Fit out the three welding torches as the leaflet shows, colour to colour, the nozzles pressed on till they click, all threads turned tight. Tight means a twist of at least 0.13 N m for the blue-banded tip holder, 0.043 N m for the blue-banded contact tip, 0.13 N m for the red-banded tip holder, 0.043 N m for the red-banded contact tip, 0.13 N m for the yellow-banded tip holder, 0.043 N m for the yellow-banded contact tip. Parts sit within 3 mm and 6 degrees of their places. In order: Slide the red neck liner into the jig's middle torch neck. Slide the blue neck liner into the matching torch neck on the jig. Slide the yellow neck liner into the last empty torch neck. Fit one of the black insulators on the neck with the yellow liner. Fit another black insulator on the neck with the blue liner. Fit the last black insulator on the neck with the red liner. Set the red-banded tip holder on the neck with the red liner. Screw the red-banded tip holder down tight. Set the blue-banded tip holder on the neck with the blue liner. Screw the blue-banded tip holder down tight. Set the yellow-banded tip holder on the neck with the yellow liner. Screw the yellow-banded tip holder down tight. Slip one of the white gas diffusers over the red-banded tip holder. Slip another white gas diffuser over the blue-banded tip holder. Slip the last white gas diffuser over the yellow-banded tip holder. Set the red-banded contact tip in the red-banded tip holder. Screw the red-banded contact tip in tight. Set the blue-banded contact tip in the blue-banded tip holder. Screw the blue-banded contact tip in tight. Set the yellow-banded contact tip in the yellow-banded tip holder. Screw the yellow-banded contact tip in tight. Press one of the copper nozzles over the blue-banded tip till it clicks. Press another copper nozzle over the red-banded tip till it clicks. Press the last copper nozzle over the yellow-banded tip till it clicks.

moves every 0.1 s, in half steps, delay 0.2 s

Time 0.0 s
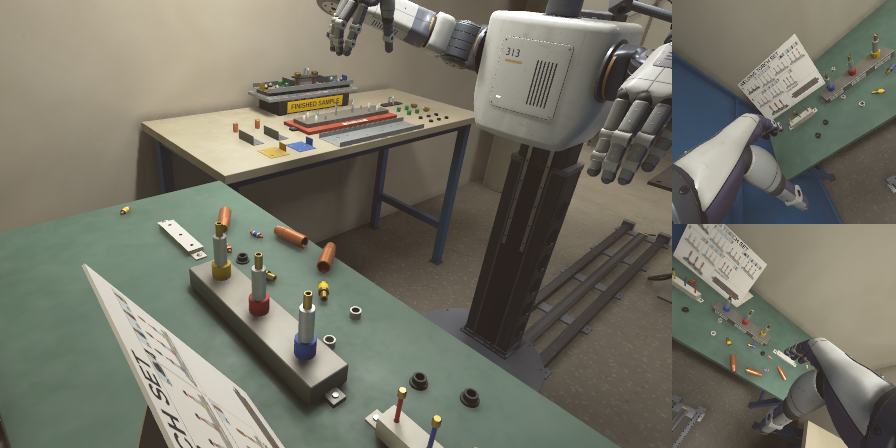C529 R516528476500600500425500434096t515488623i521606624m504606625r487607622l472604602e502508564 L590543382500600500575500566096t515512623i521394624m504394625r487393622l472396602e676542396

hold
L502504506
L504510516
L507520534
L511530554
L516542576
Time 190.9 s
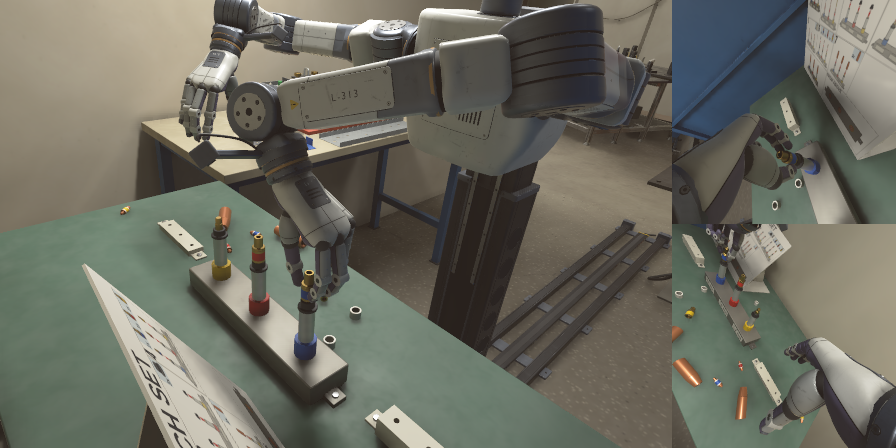C529 R448568467500600500468500405096t515488623i521606624m504606625r487607622l472604602e467536570 L497587369500600500426500567021t515471625i524436625m506436625r490460566l479460560e555516370

hold
L500502498t500494500i500503501m500504501
hold
L500500498500504500500t500494500i500504500m500505500
L500500500500508500500t500499500i500506500
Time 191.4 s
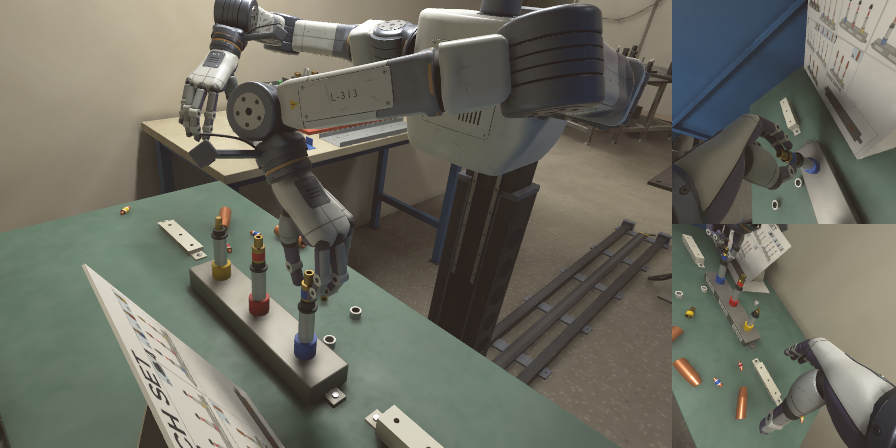C529 R448568467500600500468500405096t515488623i521606624m504606625r487607622l472604602e467536570 L497587369500600500426500567019t515470625i524436625m506436625r490460566l479460560e555516370

L500500500500518500500i500507499m500501499
L500500500500532500500t501494498i499502499m500503499
L500500500500558500500t501488497i499502498m500505498r500500498l500500498
L500500500500582500500t501487496i498502498r500500497e544474475
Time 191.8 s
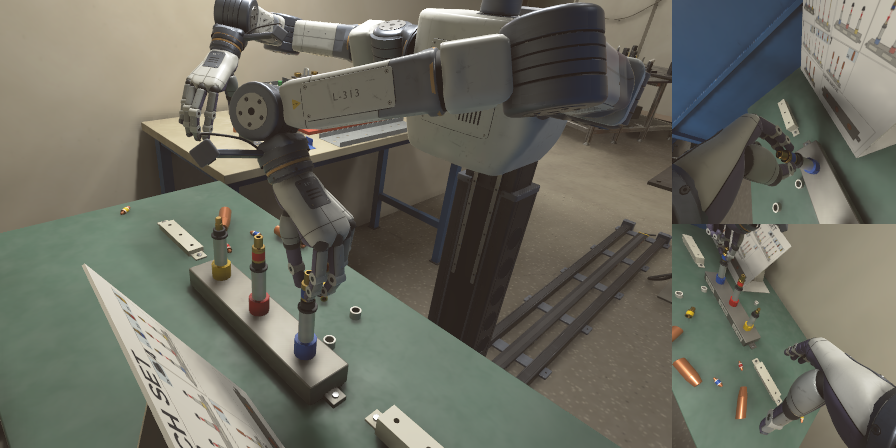C529 R448568467500600500468500405096t515488623i521606624m504606625r487607622l472604602e467536570 L497587369500600500430500572013t515468625i525441626m506439626r490460566l479460560e555516369

L502500500500600502500i499504499m500505498l500500497
L502500498500612502500i499505499m500506498r500500497e575470462
L502500498500618500500t500487496i499506498m499507497r500500497l501500498
L502500498500618500500t499486496i499507498l501499498e595488458
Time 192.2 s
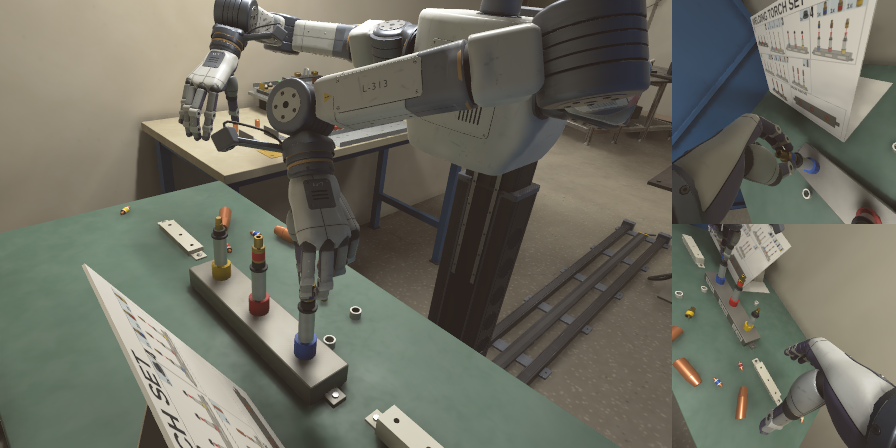C529 R447568468500600500468500405096t515488623i521606624m504606625r487607622l472604602e467536570 L497587369500600500476500597012t516466625i524440625m506440626r490460564l479460557e563511365

L502500500500618500500i499506498r500500497l501499498
L502500500500616500500l500500498e601506464
L502500498502606502500r500499497l500500498
L502500498502596502500e566500485
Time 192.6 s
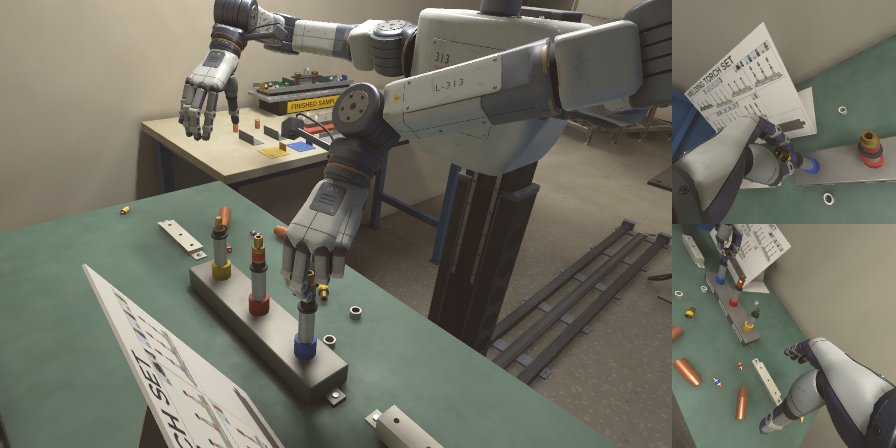C529 R447568467500600500468500405096t515488623i521606624m504606625r487607622l472604602e467536570 L497587369501600500556500583011t516466625i524440625m506441625r490460561l479460555e582509356

L500500498502586500500r500499498l500499498
L500500498502576500500e526494497
L500500498502566502500t498487496i499507498r500499498
L500500498500564502500e518540488
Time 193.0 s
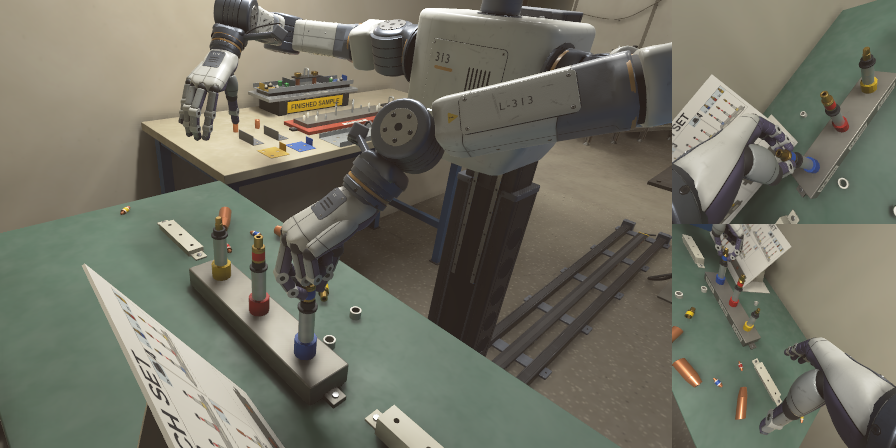C529 R448568467500600500468500405096t515488623i521606624m504606625r487607622l472604602e467535570 L498588369501600499596499528011t516465625i524439626m505440625r490459558l479459553e595509353

L498500498500566500500e514574482
L498500498500570500500r499499499l500499499e508596482
L498500498500574500500e496600488
Re500496500 L500500498500582502500e474592497
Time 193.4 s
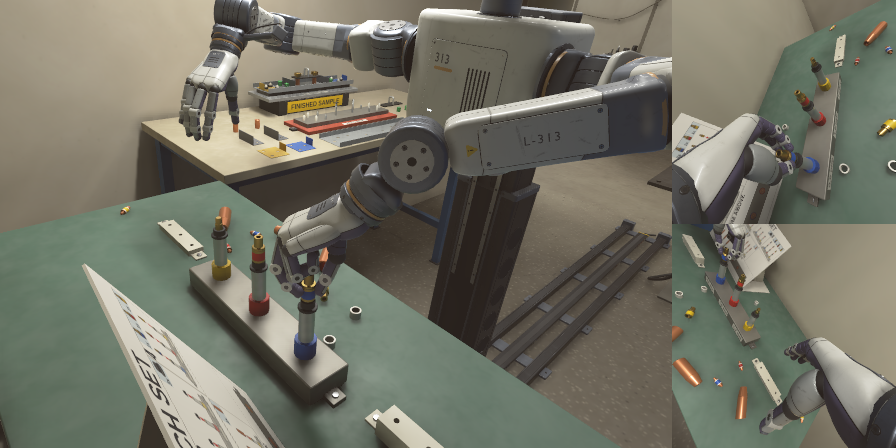C529 R448568467500600500468500405096t515488623i521606624m504606625r487607622l472604602e467536570 L498588369501600500598499482011t515466625i524440625m505440625r490458556l479459552e599516351

L500500498500596500500
L498500498500610500500
L498500500500618500500
L498500500500612500500e391506534
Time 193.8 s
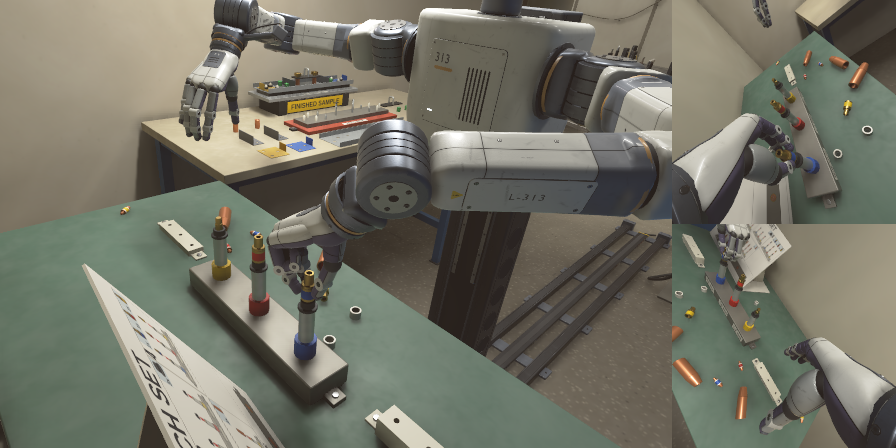C529 R448568467500600500468500405096t515488623i521606624m504606625r487607622l472604602e467535570 L498588368500600500573500431011t515465625i524440626m505440626r490458556l478458551e594534350

L498500500500596498500
L498498502498570498500e425484532
L498498502498538498500
L500498500
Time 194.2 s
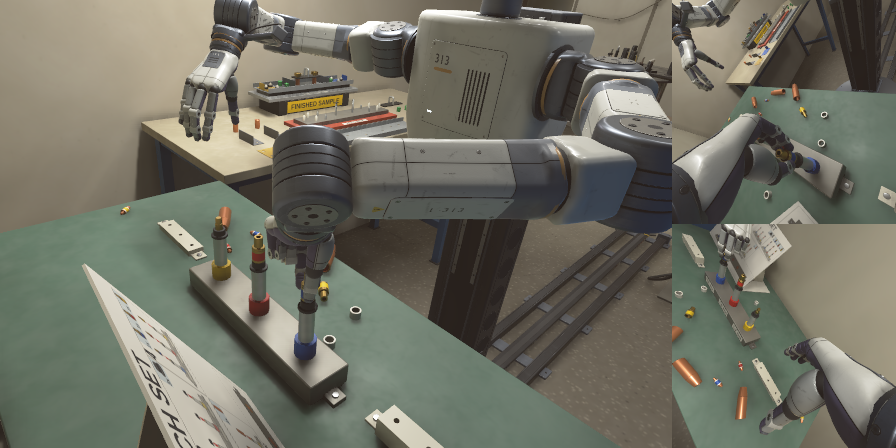C529 R447568467500600500468500405096t515488623i521606624m504606625r487607622l472604602e467536570 L497588368499600501505501400011t515465625i524440626m505440626r490458556l478458551e574537356

hold
hold
Lt499492498i499504499m500504499
L500500500498496500500t500499500i500501500m500501500
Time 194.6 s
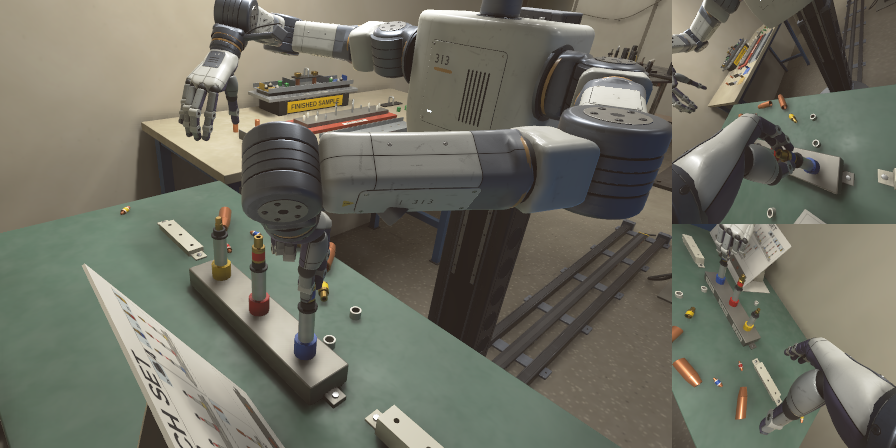C529 R448568467500600500468500405096t515488623i521606624m504606625r487607622l472604602e467536570 L497588368500600501489501401011t515466625i524440625m505440625r490458556l478458551e569536358

L500500500500480500500t500502500i500498500m500498500
L500500500500460500500t500503500i500496500m500496500
L502500500500430500500t500505499i500495499m500495499r500501502l500501501
L502500500498402500500i499496500r500503503e599494464
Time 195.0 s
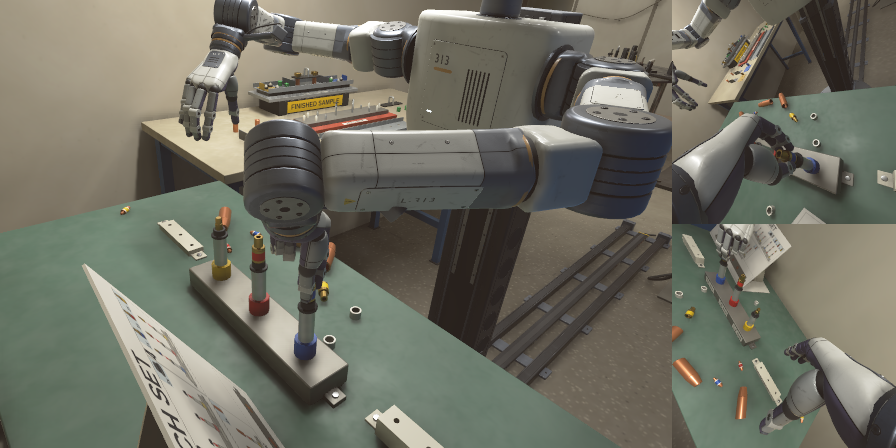C529 R447568467500600500468500405096t515488623i521606624m504606625r487607622l472604602e467536570 L497587368500600500494500400013t515467625i525439626m505439626r490458556l478458551e571536357

L504500500500386500500i499499500m501499500r500501506l501502505
L502498500500386502500t501500500r500501504l501501503e602472474
L502500502500396502500t500499500l501502506e582458484
Re498508498 L500498502500408502500r500499504e556446493
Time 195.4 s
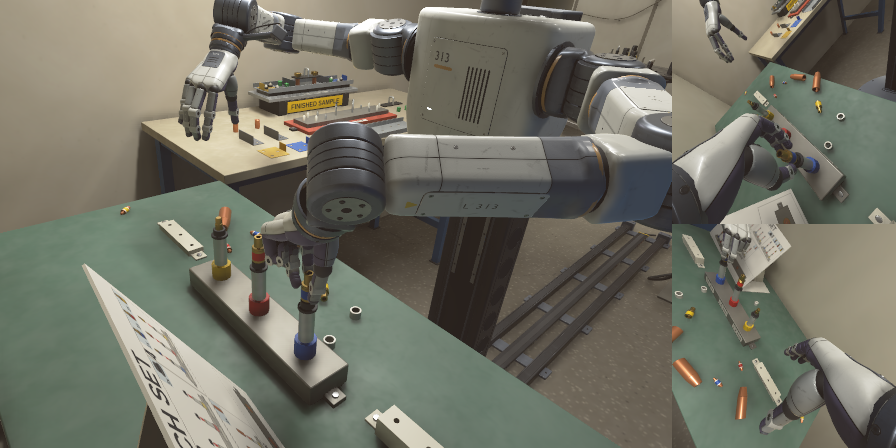C529 R447568467500600500468500405096t515488623i521606624m504606625r487607622l472604602e467535571 L497587368501600499552499415022t515472624i524435625m506434625r490460559l478459553e587535351

L500500502500416502500r500499504l500501504
L500500500500422502500
L500498502500426502500r500500502
L502502502500426500500r500501501e498482502
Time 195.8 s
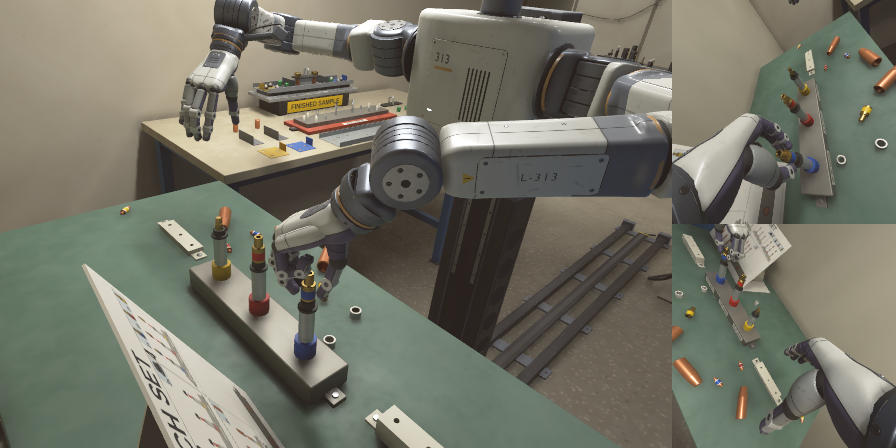C529 R448568468500600500468500405096t515488623i521606624m504606625r487607622l472604602e467536570 L498588368501600499594499466021t515471624i524436625m506435626r490459564l479461558e599526349

L500502502500422500500
L498500500500418500500
L496498500500410500500
L496500500500398500500
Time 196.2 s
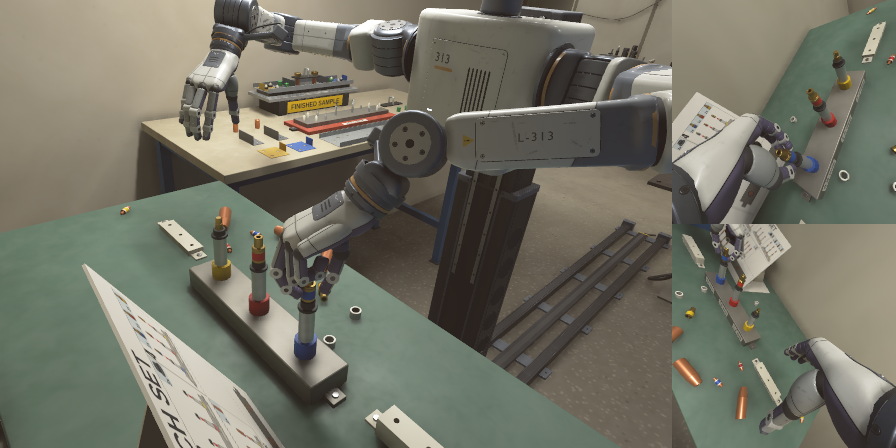C529 R448568467500600500468500405096t515488623i521606624m504606625r487607622l472604602e467535570 L498588369501600500598499519021t515471624i524435625m506435626r490460566l478461559e599521350

L498500502500388500500e410494522
L498500502500384500500
L498500500498382498500e397496536
L498502500500382496500
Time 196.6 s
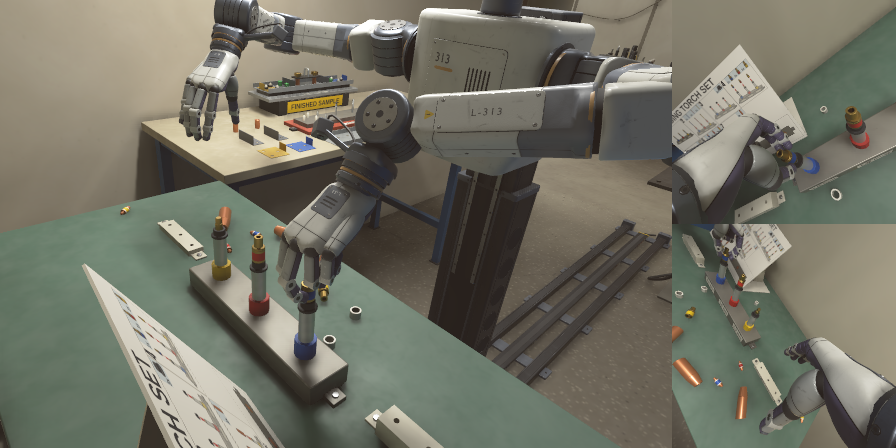C529 R448568467500600500468500405096t515488623i521606624m504606625r487607622l472604602e467535570 L498588369500600501564500577021t515471624i524435625m506435626r490460566l478461559e587520352

L498500500500382496500e401504548
L500502502500384496500e411476556
L500500502500390498500e421452562
L500498500500406498500e439468551
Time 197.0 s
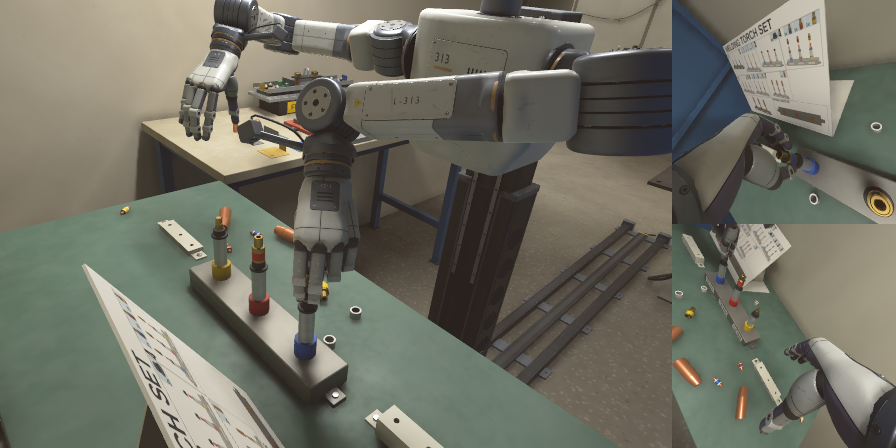C529 R447568467500600500468500405096t515488623i521606624m504606625r487607622l472604602e467535570 L497588369499600500488500599021t515471624i524435625m506435626r490460566l478461559e568521360

L498498500500430498500
L500500500502464498500
L500500500502488500500
hold
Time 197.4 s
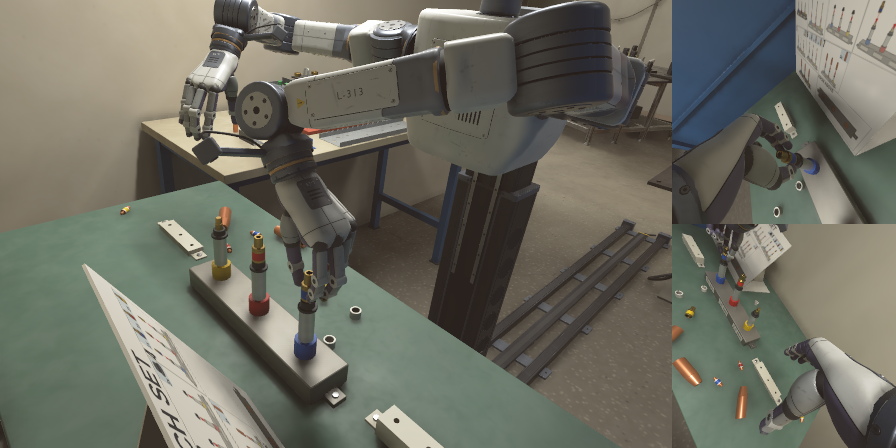C529 R447568468500600500468500405096t515488623i521606624m504606625r487607622l472604602e467536570 L497587369500600500430500571021t515471624i524435625m506435626r490460566l478461559e555516369

hold
Lt500495500i500505500m500506500
L500500500500502500500
L502502500500504500500t500495500i500505500m500506500
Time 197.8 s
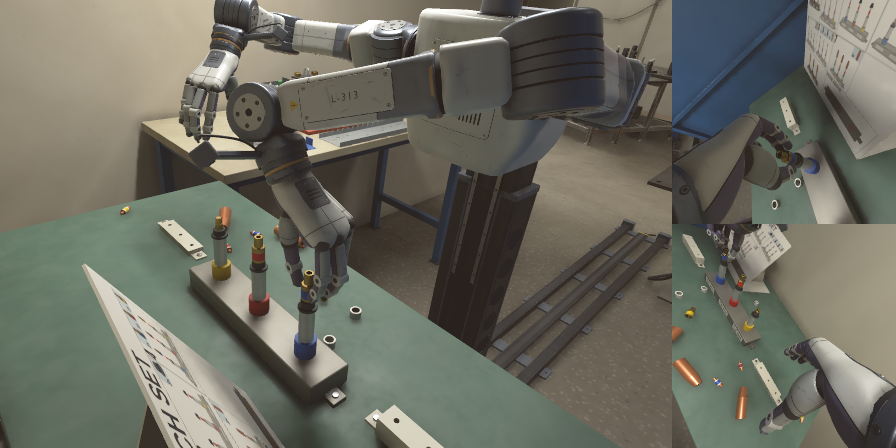C529 R448568467500600500468500405096t515488623i521606624m504606625r487607622l472604602e467536570 L497587369500600500426500567021t515471624i524435625m506435626r490460566l478461559e555517370

L500500500500508500500t500499500i500501500m500502499
L500500500500518500500t501495498i500503499m500503498
L500500500500532500500t501489496i499505498m499505497r500500497l501499498
L500500500500556500500t501486495i499507497m499506497e526478485
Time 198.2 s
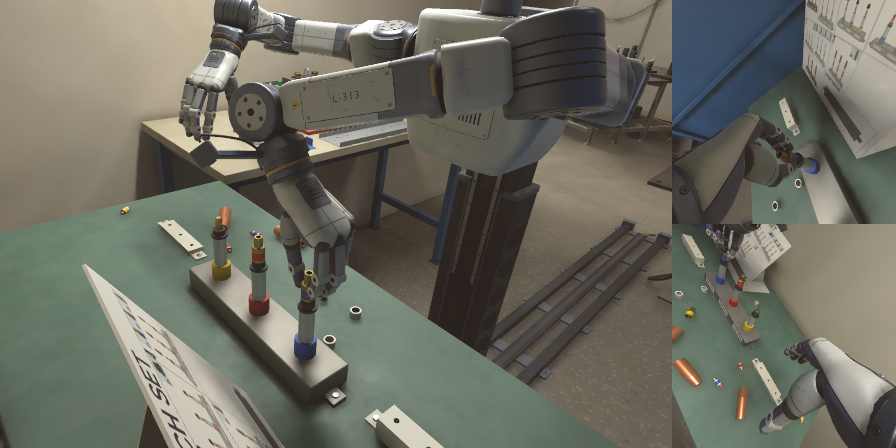C529 R448568467500600500468500405096t515488623i521606624m504606625r487607622l472604602e467536570 L497587369500600500428500569014t515468625i524439626m507440626r490460566l478461559e555516369

L500500500500582500500t501487496i499506498r500500497l501499497
L502500500500602500500r500500497
L504500500500612502500t500490497l501500498e575472462
L502500500500618502500t500488496r500500497l500500498
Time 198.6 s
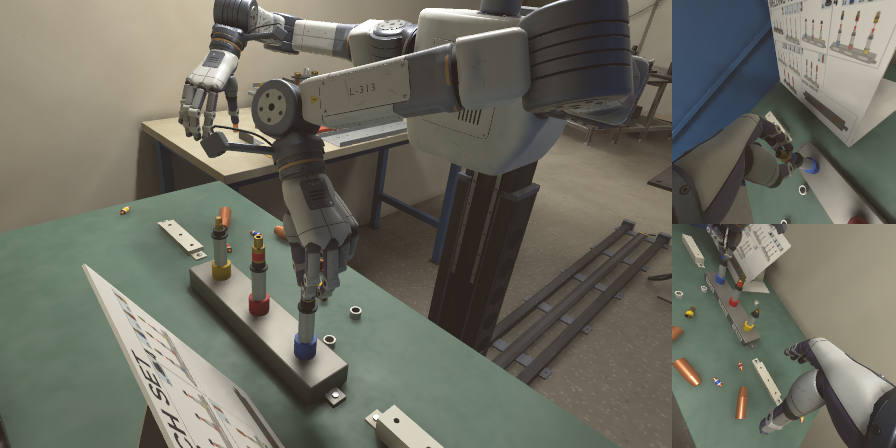C529 R447568467500600500468500405096t515488623i521606624m504606625r487607622l472604602e467535570 L497588369500600500458500591011t515466624i524440625m506441625r490460563l479460557e560513366

L502500500500620500500l500500498e597486458
L502500500500618500500r500499497l500500498
L502500500500616502500t499489497r500499497l500499498e601506464
L502500498502606502500
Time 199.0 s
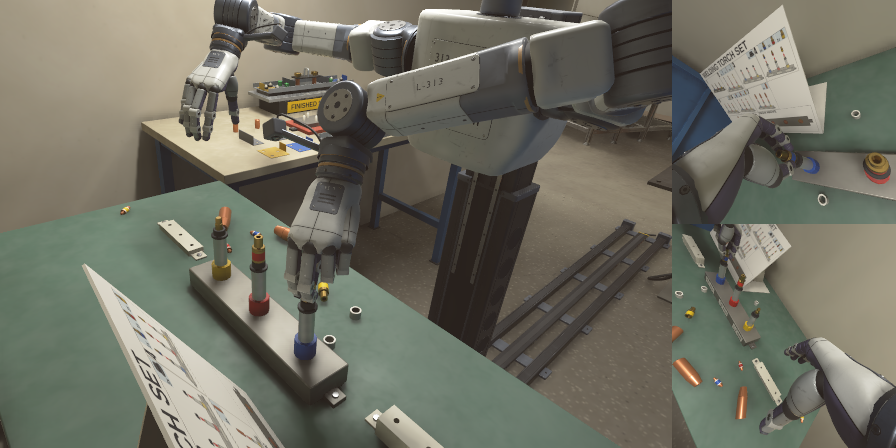C529 R448568467500600500468500405096t515488623i521606624m504606625r487607622l472604602e467536570 L497588369501600500537500593011t516466624i524440625m506441625r490460560l479460554e577509358

L502500500502596500500e562498487
L502500500502586500500i498507498r500499499l500499498
L500500500502574502500e526494497
L500500498502566502500
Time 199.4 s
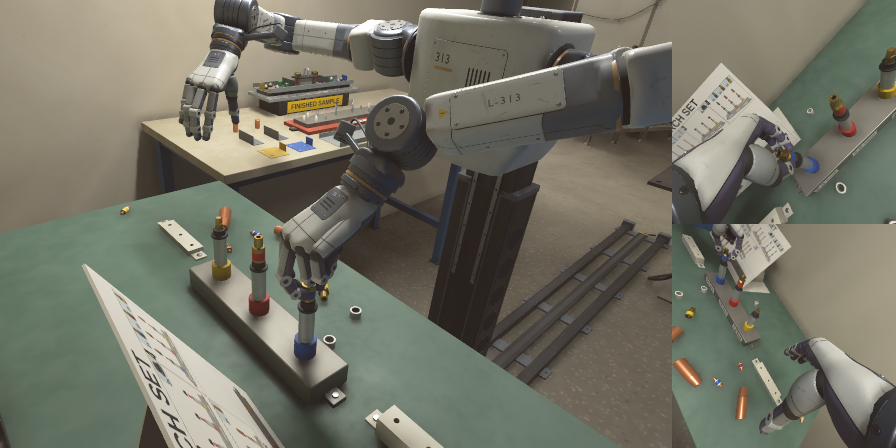C529 R448568467500600500468500405096t515488623i521606624m504606625r487607622l472604602e467535570 L498588369501600500591499542011t516465624i524440625m505440625r490459557l478459552e593510353

L500500498500564500500m501507498r500499499e516540488
L500500498500566500500e518578480
L500500498500570500500t499491497i499506498m501505498e508594482
L500500498500574502500t499493498i499505498e496598488
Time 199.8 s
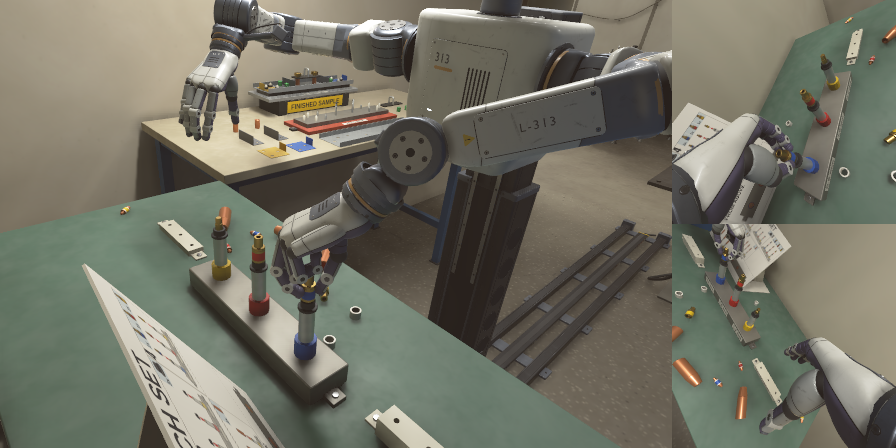C529 R448568467500600500468500405096t515488623i521606624m504606625r487607622l472604602e467536570 L498588369501600499600499493011t515466624i523440625m506440625r490458556l478458551e598512352

Re500502500 L500500498500582502500t499491497e474592497
L500500498500596500500t500490497i499506498
L500500498500610500500t500489497i499507498m499506498
L498500498500618500500
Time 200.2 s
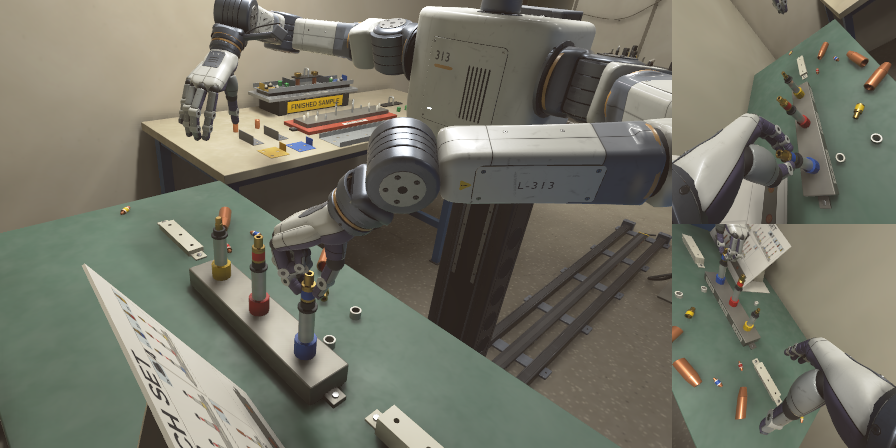C529 R447568467500600500468500405096t515488623i521606624m504606625r487607622l472604602e467535571 L498588369500600500583500445012t514466624i524440625m507440625r490457556l478458551e597531349

L498500500500612500500
L498500500500596500500m500507497e401490536
Re500500500 L498500500498570500500
L500498500498536498500
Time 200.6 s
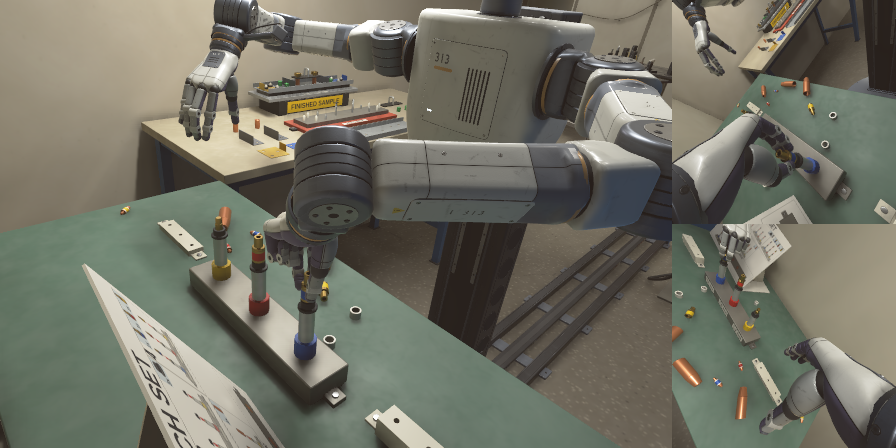C529 R448568467500600500468500405096t515488623i521606624m504606625r487607622l472604602e467536570 L497588368499600501521501402011t514466624i524440625m506440626r490457556l478458551e579538354

L500500500498512498500t501488496m500505498
hold
Lt500491497i499504499m500503499r499499500
Lt500495498i499502499m500502499
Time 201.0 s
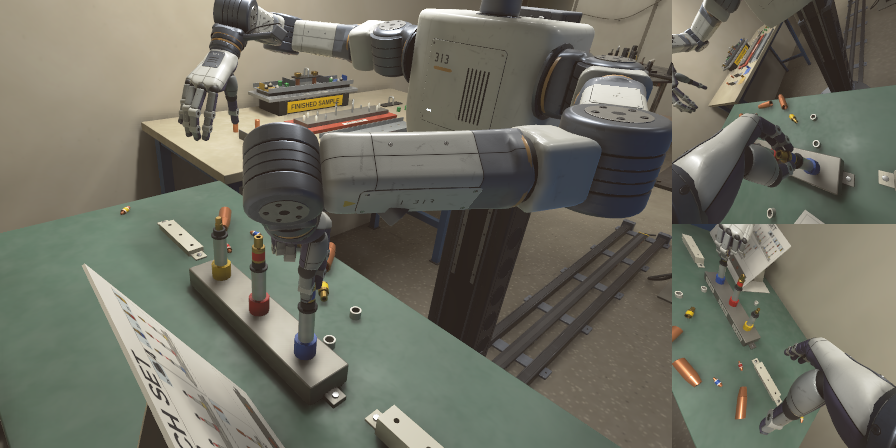C529 R447568467500600500468500405096t515488623i521606624m504606625r487607622l472604602e467535570 L497588369500600501489501401011t515467624i524441625m506440625r490457556l478458551e569535358

Lt500499500i500501500m500501500r501500500
L500500500498492500500t500501500i500499500m500498500r501501500
L500500500498476500500t500503500i500496500m500496500
L500500498500452500500t500503500
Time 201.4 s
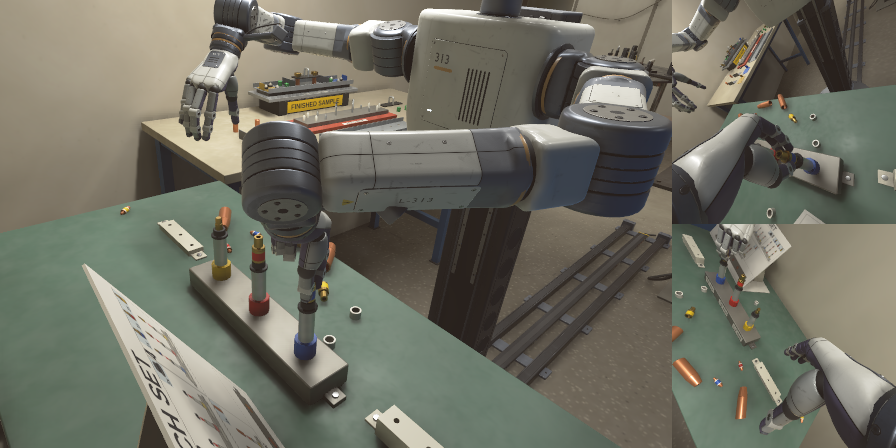C529 R448568467500600500468500405096t515488623i521606624m504606625r487607622l472604602e467536570 L497588369500600500489500401013t515468624i524440625m506440625r490457556l478458551e569535358

L502500498500420500500
L502500498500394500500m500499500r500501502l500501501e605496464
Re500500500 L504498500500384502500m500499500r499501502l501502505
Re500504500 L502498502500388502500r499501506l500501504e596468478
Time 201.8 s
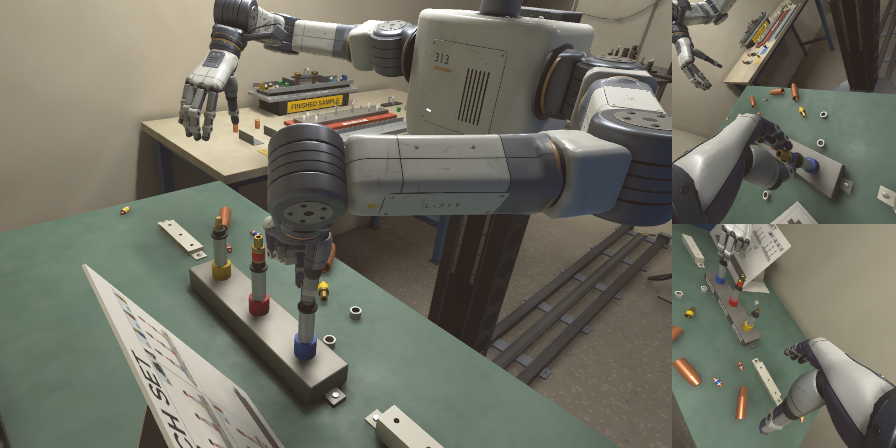C529 R447568467500600500468500405096t515488623i521606624m504606625r487607622l472604602e467536570 L497588368501600499521499402019t515471624i524436625m506436625r491458556l478458551e578536354

L500500504500400502500l500501503e570452489
Re500500500 L498496502500410502500l500500502
L500500502500420502500r500500502
L502498502500424502500r500500502l501500502
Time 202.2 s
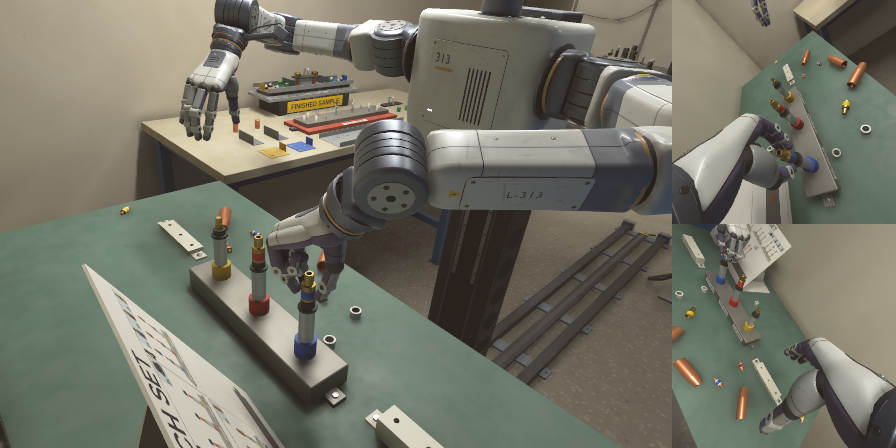C529 R448568467500600500468500405096t515488623i521606624m504606625r487607622l472604602e467536570 L498588368501600499583499444021t515471624i524436625m506435626r490459561l478460555e596530349

L502502502502428502500r500500502e508478502
L500500502500428500500r500500502l500500502e500498500
L498502502500422500500r500500502
L498500500500416500500l500500502
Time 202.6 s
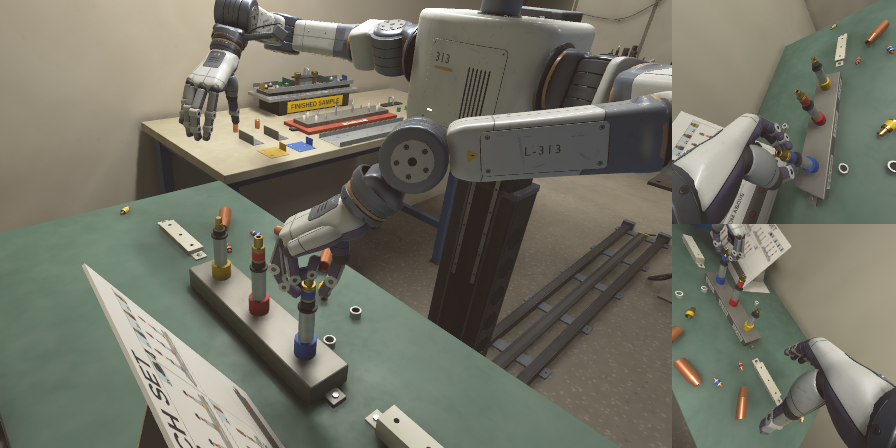C529 R448568467500600500468500405096t515488623i521606624m504606625r487607622l472604602e467536570 L498588369500600500600500495021t515471624i524436625m506435625r490459564l479460557e600520350

L498498500500408500500r500501501
L498498500500396500500e426492515
L496500500498386500500l501501501
L496500500498382498500e395494532
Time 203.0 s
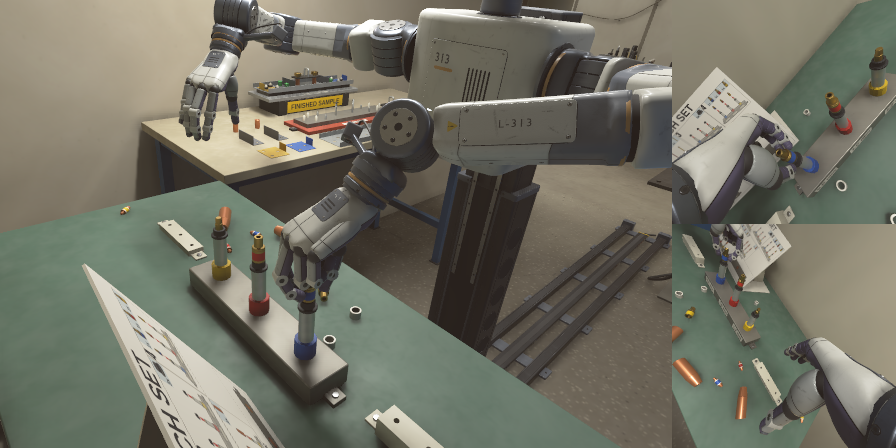C529 R448568467500600500468500405096t515488623i521606624m504606625r487607622l472604602e467536570 L498588369500600501587499550021t515471624i524436625m506435626r490459566l478460559e595521350

L498502500500382498500
L500500500500382498500
L500502502500382496500e403498550
L500502502500384496500e409464560
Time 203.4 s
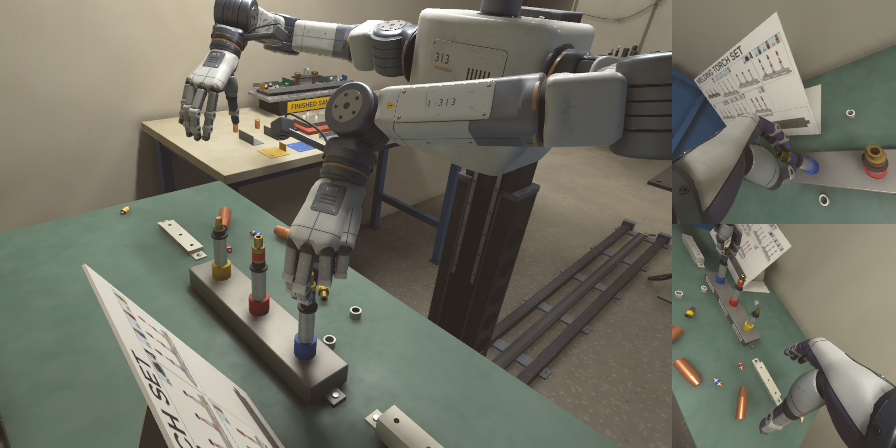C529 R447568467500600500468500405096t515488623i521606624m504606625r487607622l472604602e467536570 L497588369499600500525500597021t515471624i524436625m506435626r490460566l479461560e576520356

L498498502500392498500e423450562
L498496502500410498500e445474547
L500498500500438498500
hold
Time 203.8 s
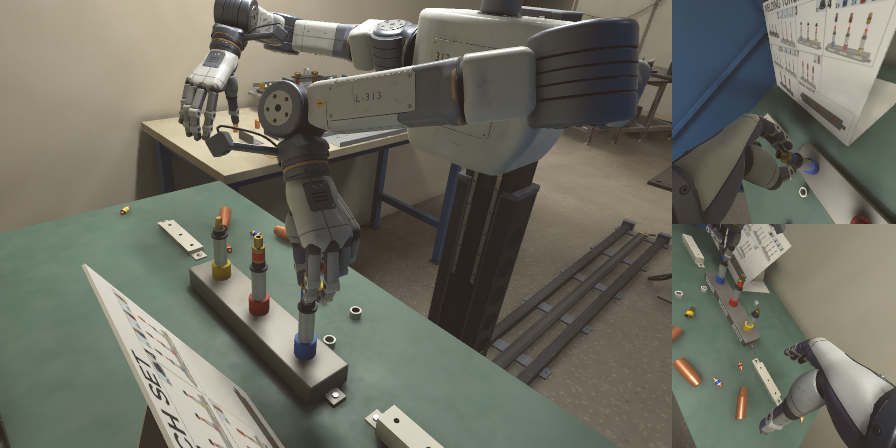C529 R447568467500600500468500405096t515488623i521606624m504606625r487607622l472604602e467536570 L497588369499600500448500585021t515471624i524436625m506435626r490460566l479461560e559516366

L502502498502492500500
hold
hold
L498498502t500495500i500505500m500506500
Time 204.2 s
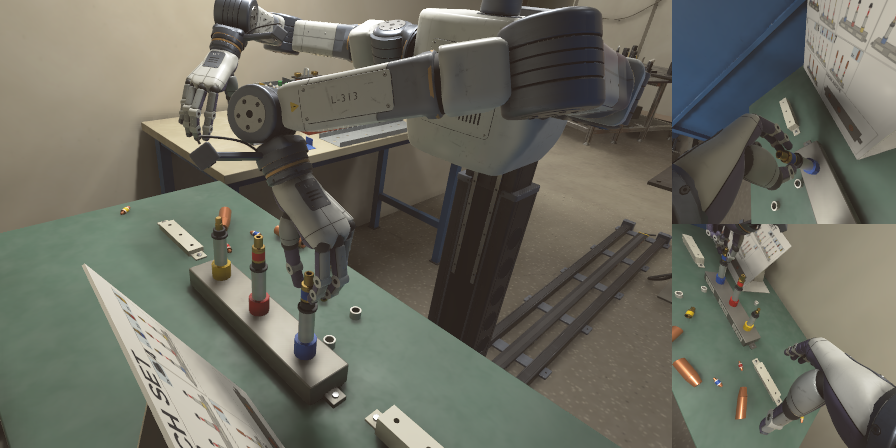C529 R448568467500600500468500405096t515488623i521606624m504606625r487607622l472604602e467536570 L497588369500600500426500568021t515471624i524436625m506435626r490460566l479461560e555516370

L498498500500502500500
L500498500500504500500t500495500i500505500m500506500
L500500500500508500500t500499500i500502500m500501500
L500500502500518500500t501494498i499503499m500503498l500500499
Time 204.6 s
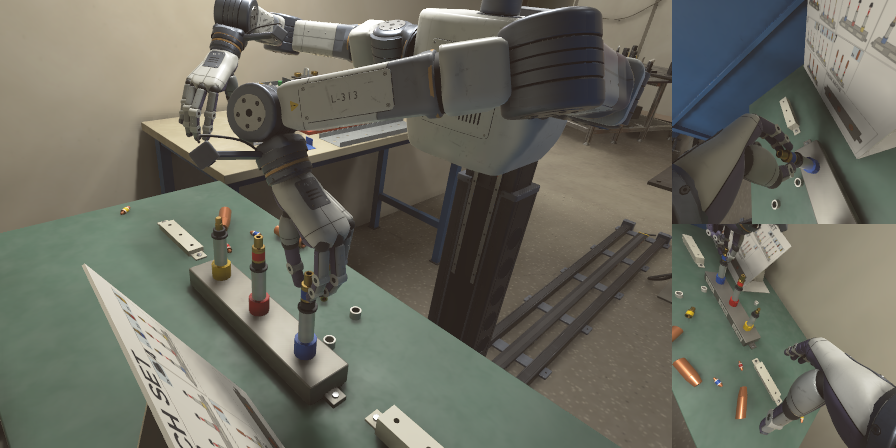C529 R447568467500600500468500405096t515488623i521606624m504606625r487607622l472604602e467536570 L497587369500600500426500568015t515468625i524438626m506439626r490460566l479461560e555516370

L500500502500532500500t501489496i499505498m500505497r500500497l500500498
L500500500500556500500t501487495i499507497m500507496l501500497
L500500500500582500500t501488496m500506497r500500497e542472477
L500500500500602500500r500500497l501499497
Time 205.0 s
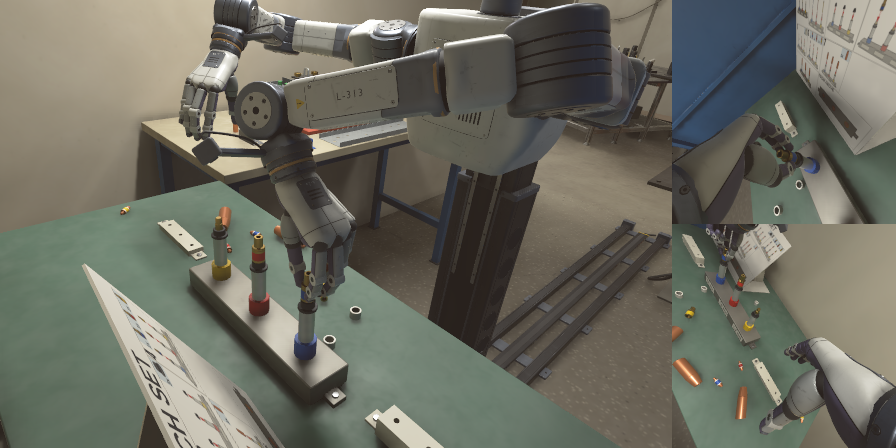C529 R447568467500600500468500405096t515488623i521606624m504606625r487607622l472604602e467536570 L497587369500600500435500576012t515467624i524439626m506440625r490460566l479461559e556515369

L500500500500612500500r500500497e573470463
L500500500500616502500i498506498r500500497l500500498
L500498500500618502500r500500497l500500498e597486458
L500500500500618500500
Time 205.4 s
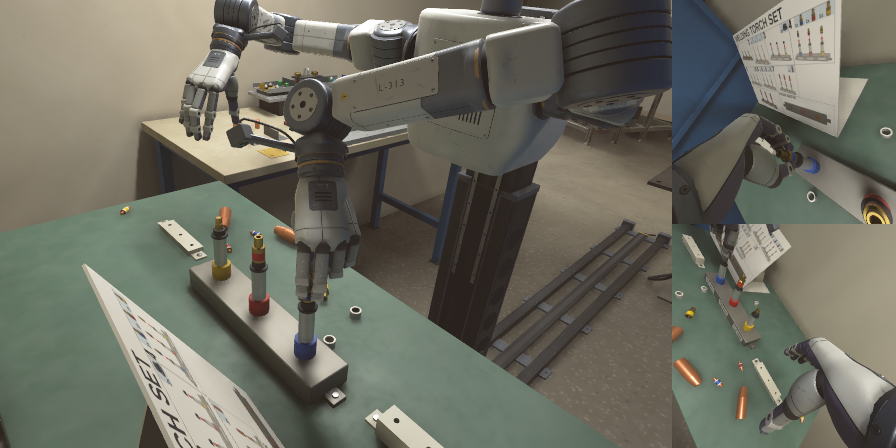C529 R448568467500600500468500405096t515488623i521606624m504606625r487607622l472604602e467536570 L497588369501600500496500600011t515466624i524440625m507441625r490460562l479460555e567510363

L500500502500616500500r500499497l500499498e597506466
L500498502500608500500
L500500502502596500500e566498485
L500500502502586500500r500499499l500499499e540490495
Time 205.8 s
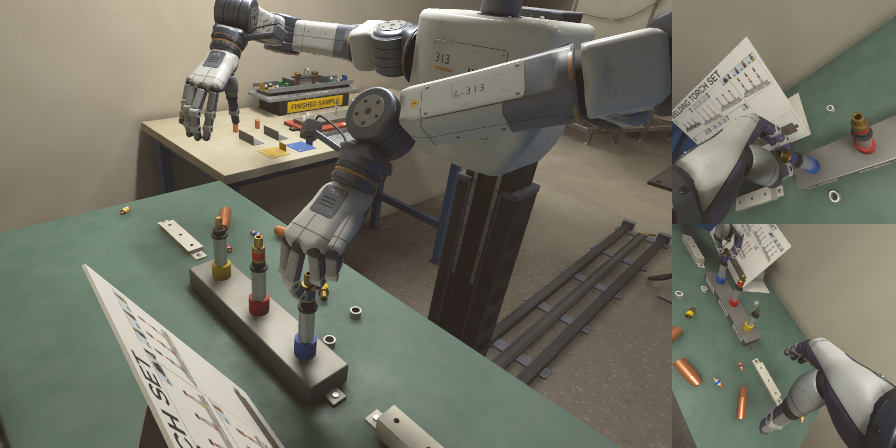C529 R448568467500600500468500405096t515488623i521606624m504606625r487607622l472604602e467536570 L497588369501600500571500570011t515466624i524440625m507441625r490460559l479460553e586509355

L500500502502576502500
L500500502500568502500
L500498502500564500500r499499499l500499499e516540488
L500498502500566500500e514574482
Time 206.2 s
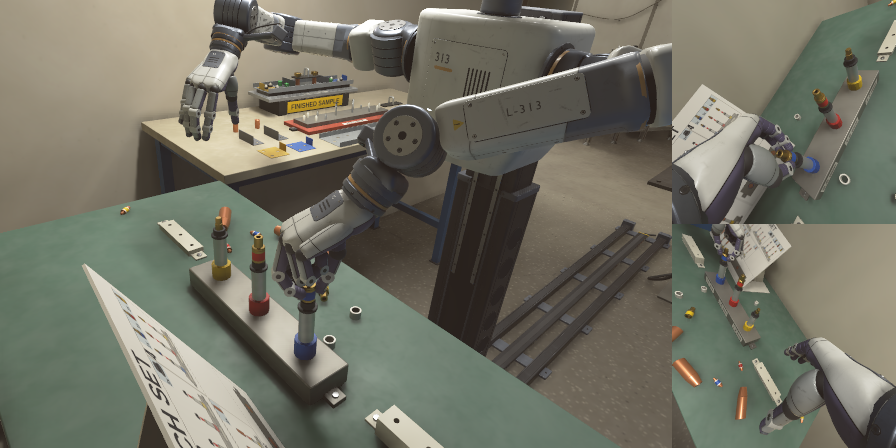C529 R447568467500600500468500405096t515488623i521606624m504606625r487607622l472604602e467536570 L498588369501600500599499515011t515466624i524440625m506440625r490459557l478459552e596509353

L500500500502572500500e510594482
L500498500500574500500r500498499e496598488
L500498502500582500500e474592497
L500500502500596500500
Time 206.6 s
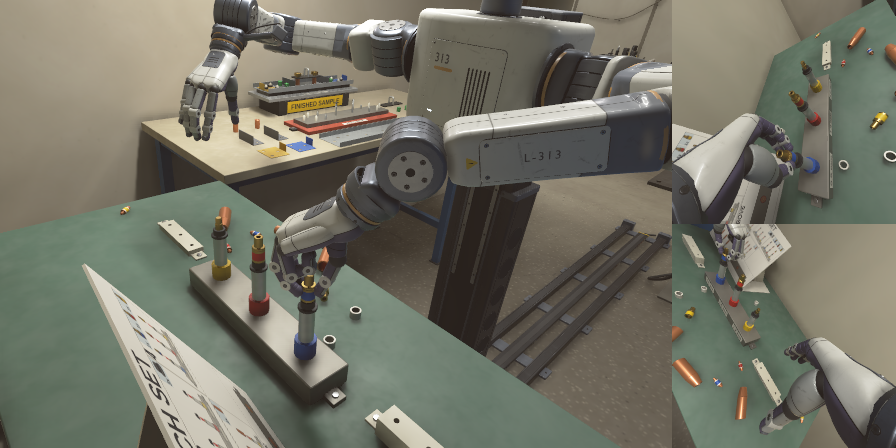C529 R447568467500600500468500405096t515488623i521606624m504606625r487607622l472604602e467536570 L497588369501600500595499470011t515466624i524440625m507440625r490458556l478458551e599521350

L500500500500610500500
L500498500500616500500
L500500502500612500500e393506534
L500500502500596500500
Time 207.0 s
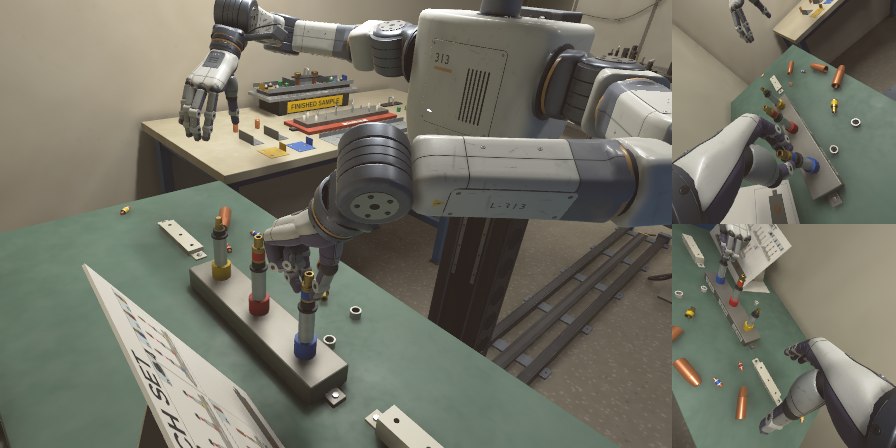C529 R447568467500600500468500405096t515488623i521606624m504606625r487607622l472604602e467536570 L497588368500600500557499418011t515466624i524440625m507440625r490457555l478458551e589536351

L500498500500570500500t500488496m499505498e433486531
Re502494504 L502498500500536500500
L502498500498512498500
hold
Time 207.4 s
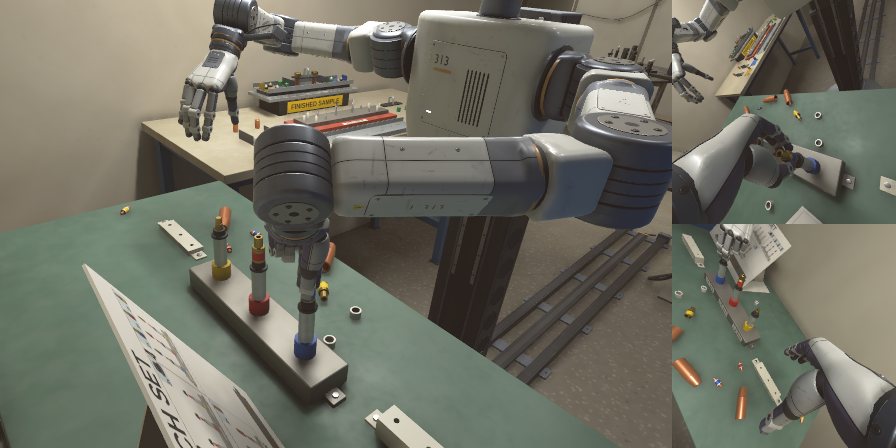C529 R447568467500600500468500405096t515488623i521606624m504606625r487607622l472604602e467536570 L497588369499600501494501400011t516467624i524440625m506441625r490457555l478458551e571537357

hold
Lt500493498i500504499m500502499
L502498500498496500500t500499500i500501500m500501500
L502498500500480500500t500502500i500498500m500498500
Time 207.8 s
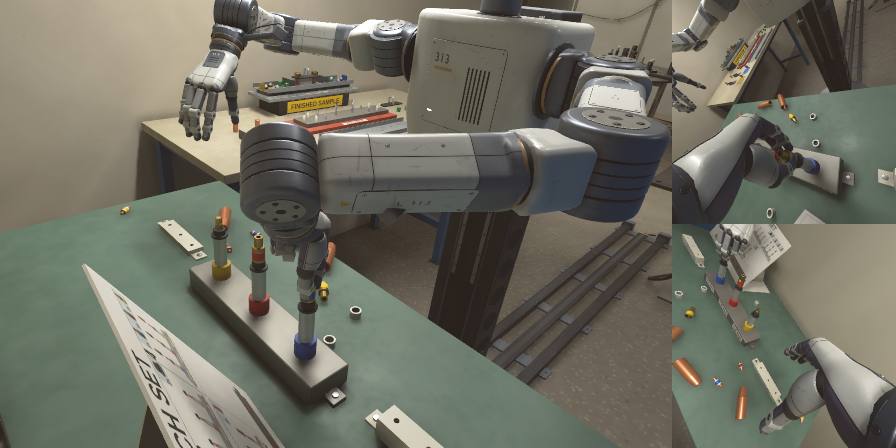C529 R447568467500600500468500405096t515488623i521606624m504606625r487607622l472604602e467536570 L497588369500600501489501401011t515467624i523440625m505441625r490457555l478458551e569536358

L502500500500460500500t500503500i499497500m500497500e542496481
L502500500500428500500
L502500500498402500500e599492464
Re498502500 L502502500500386502500i500499500m500498500r500501501l500500501e609486466
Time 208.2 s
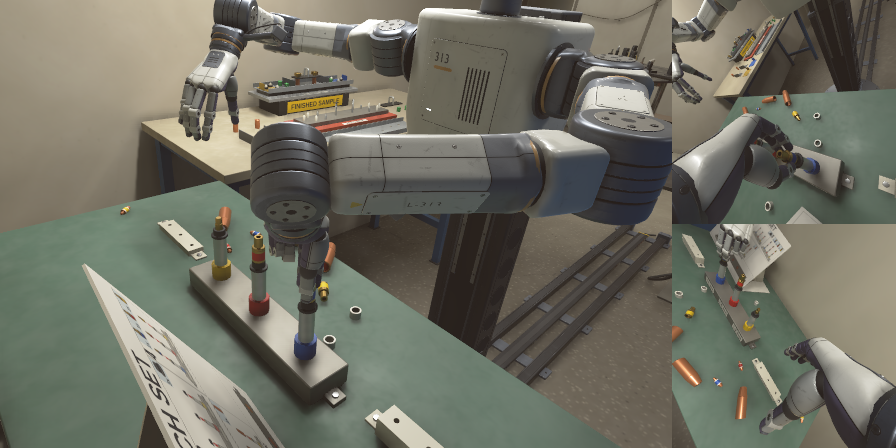C529 R447568467500600500468500405096t515488623i521606624m504606625r487607622l472604602e467535570 L497588369500600500502500400016t515469624i524438625m505439625r490457555l478458551e573536356

L502498500500386502500r500502504l501502503
L502498502502396502500m501498500l501503504e582460484
Re500506498 L500498502500410502500t500501500r500502506l500501503
L500500502500418502500i501499500r500500504l500501502e534444499
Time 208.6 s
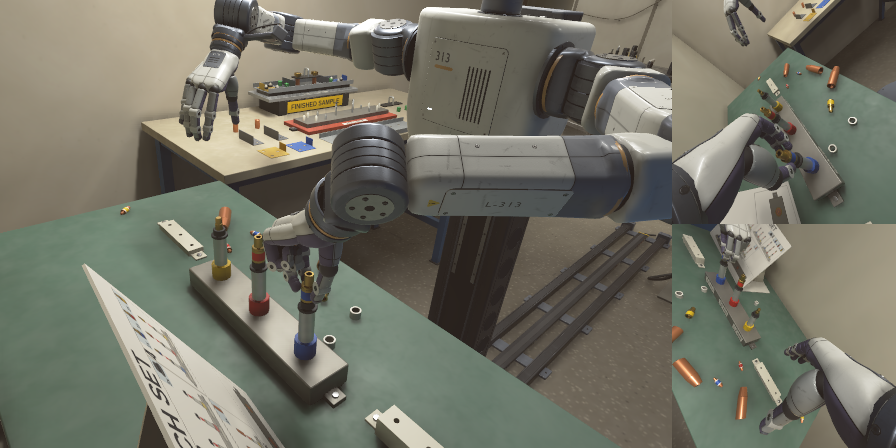C529 R448568467500600500468500405096t515488623i521606624m504606625r487607622l472604602e467535571 L498588368501600499569499427018t515470624i523436625m505437625r490458557l478458552e592533350

L500500502500422502500r500500503l500500502
L500498502500426502500r500500502
L500500502500430500500r500500502l500500502e496488502
L500500502500424500500r500500502
